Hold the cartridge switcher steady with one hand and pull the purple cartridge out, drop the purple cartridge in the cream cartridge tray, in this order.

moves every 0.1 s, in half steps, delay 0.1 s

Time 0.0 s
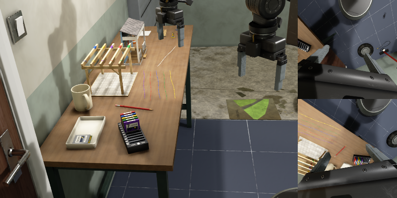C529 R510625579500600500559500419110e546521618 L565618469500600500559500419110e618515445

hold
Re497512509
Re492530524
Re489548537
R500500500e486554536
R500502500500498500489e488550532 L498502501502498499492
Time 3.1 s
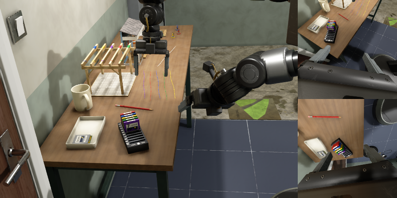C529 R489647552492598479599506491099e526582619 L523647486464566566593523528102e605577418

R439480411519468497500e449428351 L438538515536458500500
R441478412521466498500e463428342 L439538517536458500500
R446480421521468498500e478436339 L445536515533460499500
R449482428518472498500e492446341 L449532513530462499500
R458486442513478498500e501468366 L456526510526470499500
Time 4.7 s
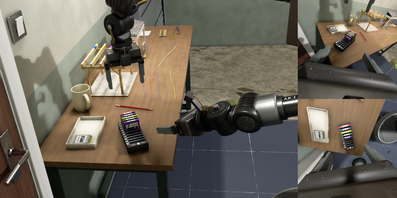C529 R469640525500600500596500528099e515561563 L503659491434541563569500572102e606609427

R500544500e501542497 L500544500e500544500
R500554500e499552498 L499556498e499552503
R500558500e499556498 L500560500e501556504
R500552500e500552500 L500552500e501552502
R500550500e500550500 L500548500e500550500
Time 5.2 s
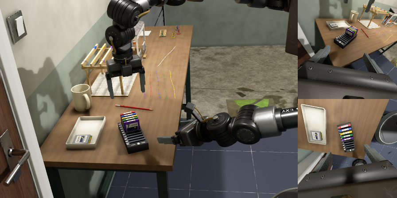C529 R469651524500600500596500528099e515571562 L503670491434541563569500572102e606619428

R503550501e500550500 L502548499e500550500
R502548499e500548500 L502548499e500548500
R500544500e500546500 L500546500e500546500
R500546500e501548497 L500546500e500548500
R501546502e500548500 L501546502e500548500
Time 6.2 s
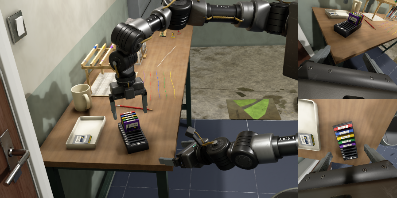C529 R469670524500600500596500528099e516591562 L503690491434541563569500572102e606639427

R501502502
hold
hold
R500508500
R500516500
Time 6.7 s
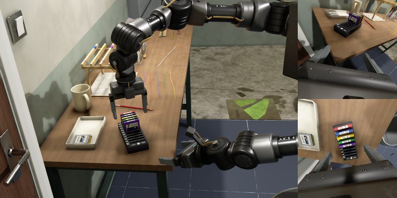C529 R469670524500600500596500528099e516591563 L503689491434541563569500572102e606639427

R498534501e499508498
R498548501
R500560500
R501566502
R499564503
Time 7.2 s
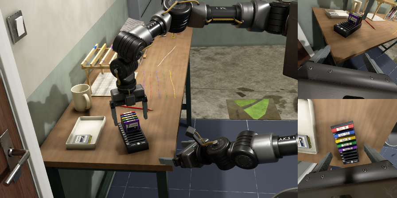C529 R469679525500600500596500528099e515594562 L503689491434541563569500572102e606639427

R498560501
R498546501
R499530498500498500460 L502500499
R500514500500500500460
R502506499500500500460
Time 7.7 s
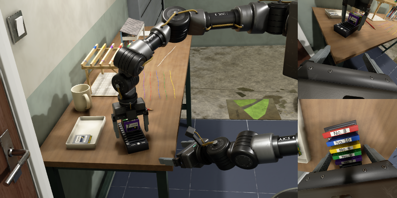C529 R469691525500600500596500528098e514602561 L503689491434541563569500572102e606639427

R501502502500500500460
R501502502500500500490
R500502500500500500490
R500502500500500500490
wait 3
R507502496500494500500 L496500505
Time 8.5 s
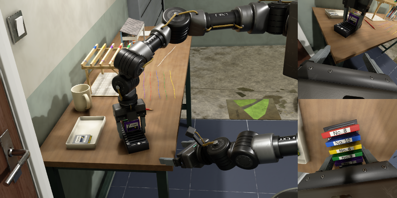C529 R469692525500600500596500528075e514603561 L504689491434541563569500572102e606639427

R512502489500488500500 L490502510
R523502477500476500500 L480502521
R534502468499466498500 L470504527
R541502460499458498500 L464504536
R542502459499456498500 L461506536
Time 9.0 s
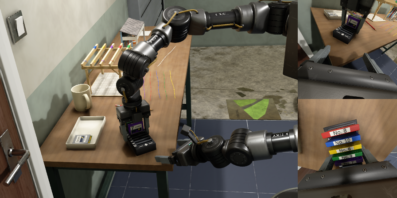C529 R473692520500600501590500544075e515602561 L499690495434541563569500572102e604639433

R543502456499456498500 L463506537
R541502460499458498500 L466506532
R534502468499466498500 L474504525
R523502477499478498500 L483500514500500500460
R514502488499488498500 L492500506500500500460
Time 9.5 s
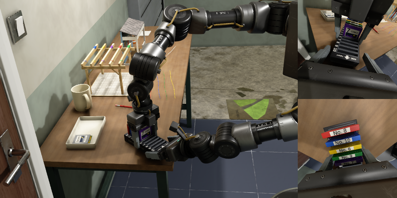C529 R482692512500600501572500570075e515600558 L492691503434541563569500572102e598640451

L495500503500500500460
L498502501500498500460
R502502499 L498500501500498500460
L498500501500500500490
L497500499500500500490
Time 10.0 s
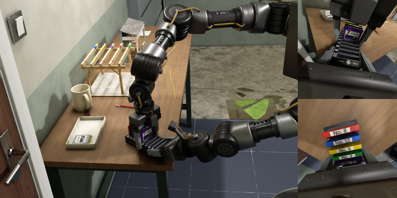C529 R483692511500600500569500572075e515600558 L491691503434541563569500572075e598639454

L498500501500500500490
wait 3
R502502499499500498514
R502502499499500498510
hold
hold
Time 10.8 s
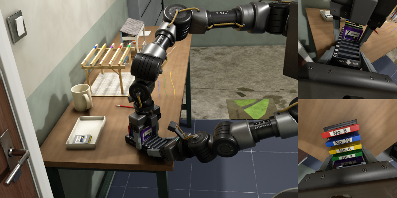C529 R483692511500600500569500572083e515600558 L491691503435541564570500572075e597639455

L500500500
hold
R502496499
R502488499
R503476501e502474506
R502462503e502466511
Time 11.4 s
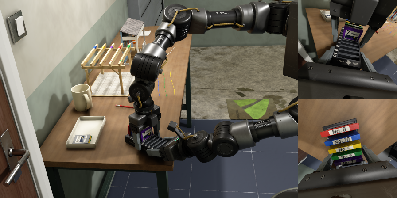C529 R483692511500600500569500572085e515599558 L491691503434541564569500572075e597639455

R503458505e502468511
R502466503e501480509
R503480501
hold
hold
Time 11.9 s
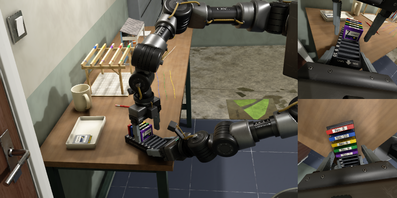C529 R484684512500600500569500572085e515594560 L491691503434541563569500572075e597639455

hold
R500500500500500500460
R500500500500500500460
R500500500500500500460
R500500500500500500460
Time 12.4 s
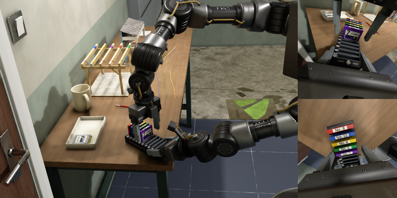C529 R484684511500600500569500572078e515593560 L491691503434541563569500572075e597639455

R500500500500500500460
R500500500501500502490
R500500500501500502490
R500500500500500500490
L500502500
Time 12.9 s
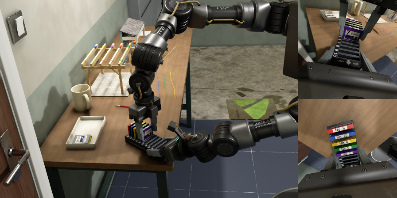C529 R484684511500600500569500572056e516593559 L491691503434541563569500572075e597639455

L500504500499500498500
R500496500 L500506500496500498500
R500488500
R500478500
R502464499
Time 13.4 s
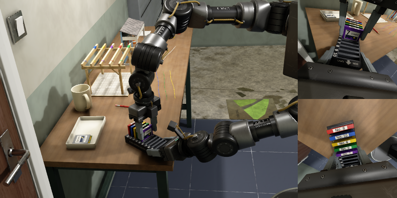C529 R484684512500600500569500572056e515593560 L491691504435541564570500572075e597639456

R502450499
R503442501
R500436500
R500430500e513448498
R499436498e515446494
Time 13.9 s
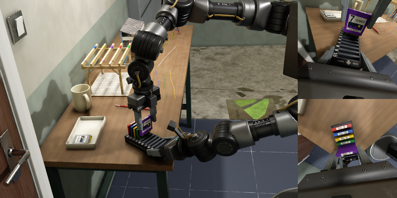C529 R484672512500600500569500572056e516587561 L491691504435542563569500572075e597639456

R500450500
R500472500
hold
hold
hold
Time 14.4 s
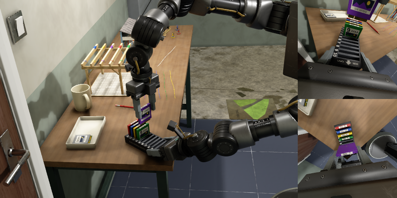C529 R484662512500600500569500572056e519579560 L491691504435542563569500572075e597639456

R489500505502496503500 L502504499499500498524
R477500513504492509500
R457498526507486517500 L502502499500500500500
R440498536510482522500
R427498545512478528500 L500496500501500502500
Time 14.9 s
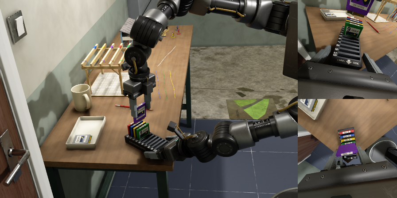C529 R478662515493600503564502576056e519578560 L491692503435542563569500572099e597639455

R422498546513474530500 L502496499501500502500
R420498549514474532500 L505494494
R419498548514474532500 L514492485
R420498547514474532500e494514533 L527484472
R420498547514474532500e489526537 L542476459
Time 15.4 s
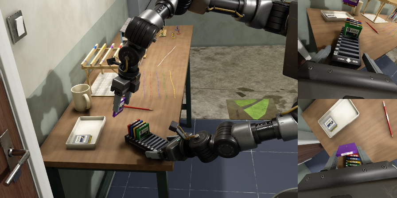C529 R460662526469594510546506588056e519578564 L492690502434541563569500572099e598639451

R420510547514474532500e485542546 L551470451
R420526547514474532500e485554549 L556470450
R420546547514474532500e484570552 L556470450
R419560548512474533500e484578552 L552472452
R424568544511476531500 L540478463
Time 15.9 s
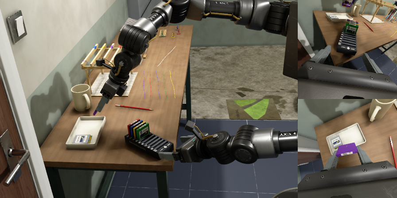C529 R441667537444582511525504597056e516588573 L504684490434541563569500573099e606636426

R432564539511478527500e495568539 L525486476
R451550528509482520500 L512492489
R469534519505488514500
R487516509
L502500499
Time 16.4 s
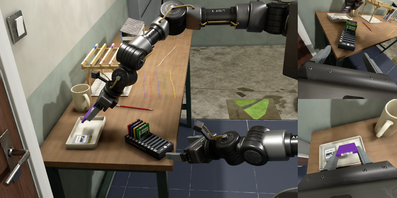C529 R428679544430571507510500599056e514602581 L509681486434541563569500572099e610634417

hold
hold
hold
R500506500
R500514500
R500528500
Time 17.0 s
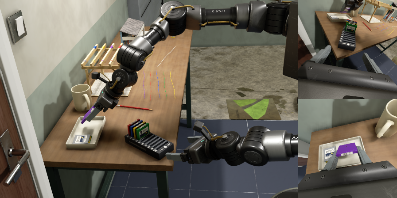C529 R428680544430571507510500600056e514603581 L509681486434541563569500572099e610634417

R500534500
R500532500501498502500
R500520500501498502521
R500510500
hold
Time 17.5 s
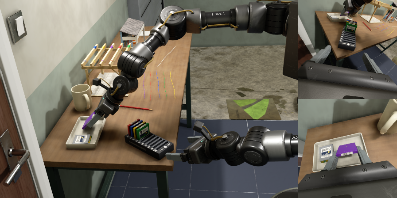C529 R428687544429571507509500600056e514607580 L509681486434541563569500572099e610634417

R502502499
hold
hold
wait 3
R509488496498504497500
R522474490496508491522
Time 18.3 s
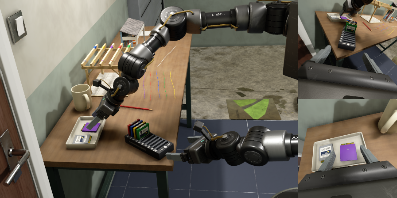C529 R428687544429570507509500600077e514607580 L509681486434541563569500572099e610634417

R540448477492514484500
R558430468490518478500
R570420457489522473500
R578428454487526470500
R580452453487526470500
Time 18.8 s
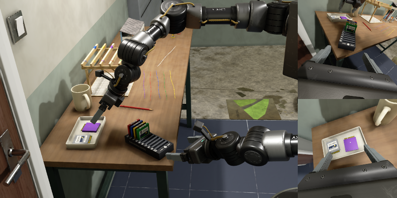C529 R438675539440580509520505598099e514599578 L509681486434541563569500572099e610634417

R581474455488526467500e503470454
R581494455488526467500e505472453
R580498453487528470500e505470451
R581504452487528470500e507470457
R580502453487526470500e507470461
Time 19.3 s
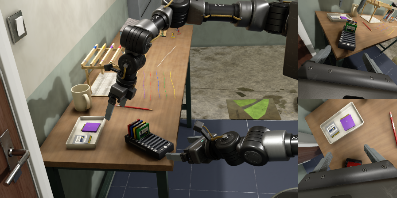C529 R457669528464593510542507590099e515591569 L509681486434541563569500572099e610634417

R580502453488526467500e510472464
R580502453486526468500e507480471
R578502454487524470500e506484477
R573500455488522472500e504490485
R557500466490518478500
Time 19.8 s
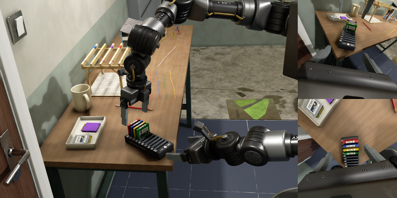C529 R475670517488599504562504578099e517585562 L509681486434541563569500572099e610635417

R538500477494512485500
R519502489497506492500
hold
hold
R500498500
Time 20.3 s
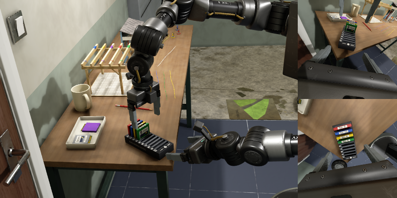C529 R484670512500600500569500572099e517585561 L509681486434541563569500572099e610634417

hold
hold
R497508499
R496520498
R494540499
R494554499
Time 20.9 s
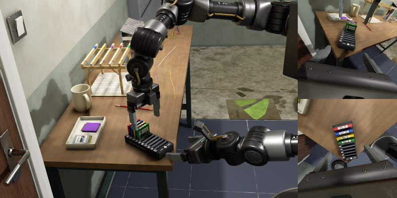C529 R483672511500600500569500572099e517586560 L509681486434541563569500572099e610634417

R496564501
R497566499
R499566498
R500560500
R500546500
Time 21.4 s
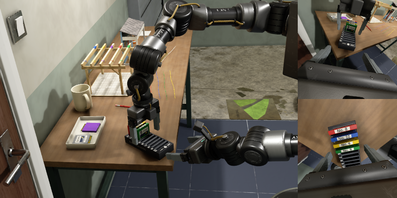C529 R482687511500600500569500572099e515595558 L509681486434541563569500572099e610634417

R500528500500500500460
R500512500500500500460
R502506499500500500460
R503502501500500500460
R502502499498500501490
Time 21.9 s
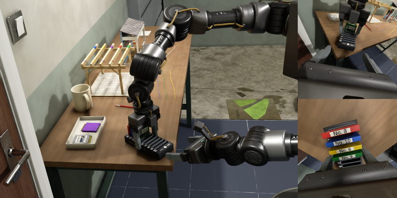C529 R482692511500600500569500572075e515600557 L509681486434541563569500572099e610634417

R500502500498500501490
R500502500500500500490
hold
hold
hold
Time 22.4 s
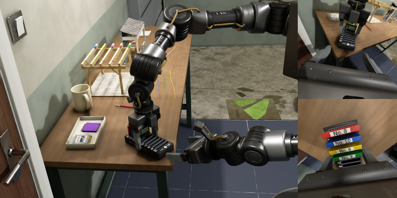C529 R482692511500600500569500572075e515600557 L509681486434541563569500572099e610634417

R495502506498506501500
R489502512498512501500
R477502523498524501500
R468502531500534500500
R461502539500542500500
R459502540498544501500
